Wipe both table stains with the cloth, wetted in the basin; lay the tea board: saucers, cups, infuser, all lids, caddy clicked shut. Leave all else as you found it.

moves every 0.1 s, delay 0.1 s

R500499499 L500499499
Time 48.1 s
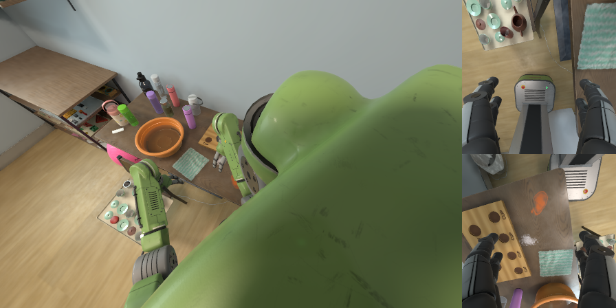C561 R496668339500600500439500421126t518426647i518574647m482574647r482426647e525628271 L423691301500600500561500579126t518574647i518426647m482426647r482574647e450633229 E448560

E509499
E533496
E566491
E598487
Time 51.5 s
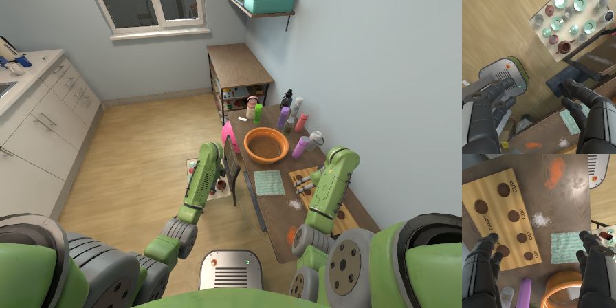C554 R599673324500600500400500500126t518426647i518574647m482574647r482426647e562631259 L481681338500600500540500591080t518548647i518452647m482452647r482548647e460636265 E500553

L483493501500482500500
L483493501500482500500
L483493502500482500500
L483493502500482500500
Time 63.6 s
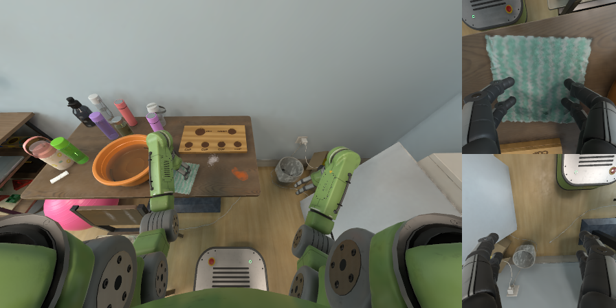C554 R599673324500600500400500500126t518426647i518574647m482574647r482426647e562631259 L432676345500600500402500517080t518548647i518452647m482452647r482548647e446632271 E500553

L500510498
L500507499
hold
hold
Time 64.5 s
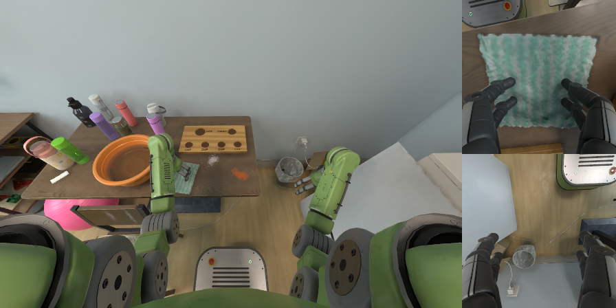C554 R599673324500600500400500500126t518426647i518574647m482574647r482426647e562631260 L432678345500600501402500517072t518542647i518454646m482455646r482546646e446633271 E500553

Lt500496500i500505500m500505500r500495500
Lt500496500i500505500m500505500r500494500
Lt500495500i500505500m500505500
Lt500495500i500505500m500505500r500495500
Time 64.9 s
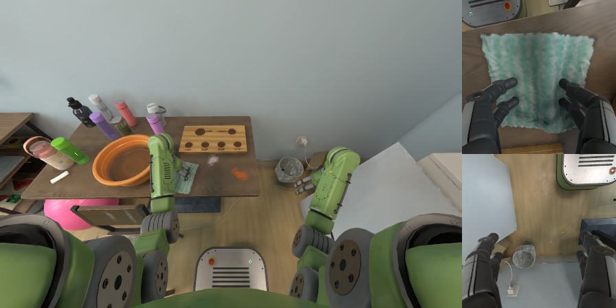C554 R599673324500600500400500500126t518426647i518574647m482574647r482426647e562631260 L432678345500600501402500517065t518538647i518458646m482459646r482542646e446633271 E500553

Lt500495500i500505500m500505500r500495500
Lt500495500i500505500m500505500r500495500
Lt500495500i500505500m500505500r500495500
Lt500495500i500505500m500505500r500495500
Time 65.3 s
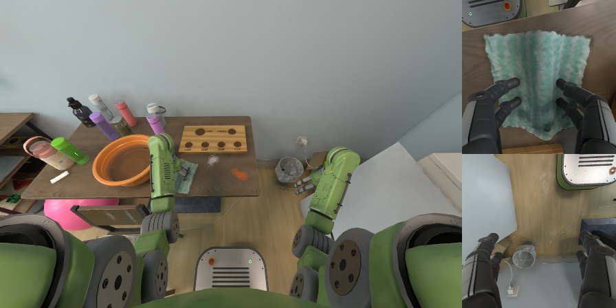C554 R599673324500600500400500500126t518426647i518574647m482574647r482426647e562631260 L432678345500600500402500517056t518534646i518462646m482462646r482537646e446633271 E500553

Lt500495500m500505500r500495500
Lt500495500i500505501m500505501r500495501
Lt500495500r500496501
Lt500495500i500504500m500504500r500496500
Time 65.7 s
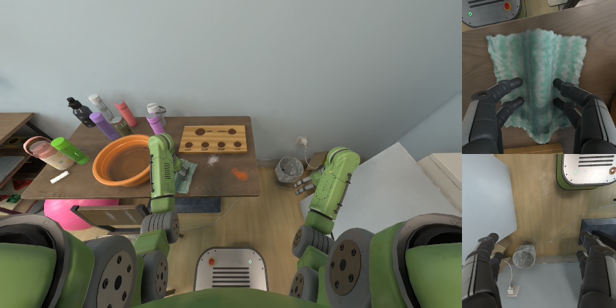C554 R599673324500600500400500500126t518426647i518574647m482574647r482426647e562631260 L432678345500600500402500517045t518528646i518467646m482467647r482532647e446633271 E500553

Lt500495500i500505500m500505500r500495500
Lt500495500i500505500m500505500r500495500
Lt500496500m500505500r500495500
Lt500496500i500504500m500505500r500495500
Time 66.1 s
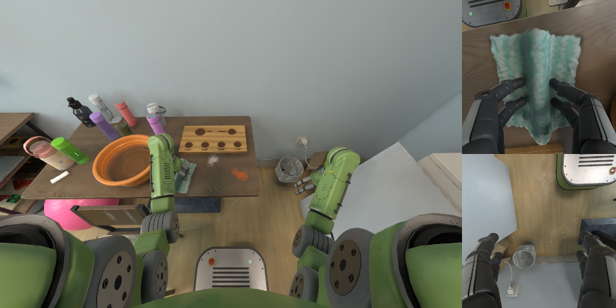C554 R599673324500600500400500500126t518426647i518574647m482574647r482426647e562631260 L432678345500600501402500517035t518522646i518471646m482472646r482527646e446633271 E500553

Lt500496500i500504500m500505500r500496500
Lt500496500i500504500m500504500r500496500
Lt500496500i500504500m500504500r500496500
Lt500496500i500504500m500504500r500496500
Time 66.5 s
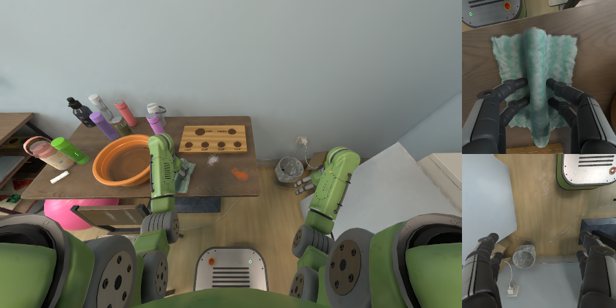C554 R599673324500600500400500500126t518426647i518574647m482574647r482426647e562631260 L432678345500600500402500517028t518518646i518474646m482476646r482523646e446633271 E500553

Lt500496500i500504500m500504500r500496500
Lt500496501i500504501m500504501r500496501
Lt500496501i500504501m500504501r500496501
Lt500496500i500504500m500504500r500496500
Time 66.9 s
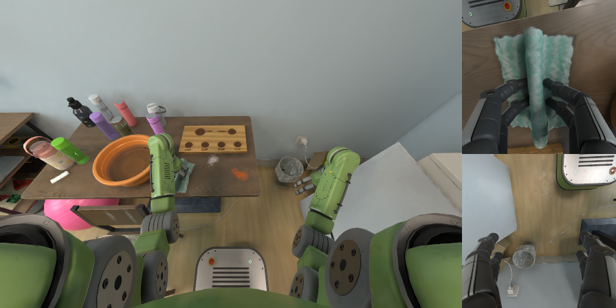C554 R599673324500600500400500500126t518426647i518574647m482574647r482426647e562631260 L432678345500600500402500517019t518513646i518478646m482481647r482519647e446633271 E500553

Lt500495500i500505500m500505500r500495500
Lt500495500i500505500m500505500r500495500
Lt500496500i500504500m500505500r500495500
Lt500496500i500504500m500505500r500495500
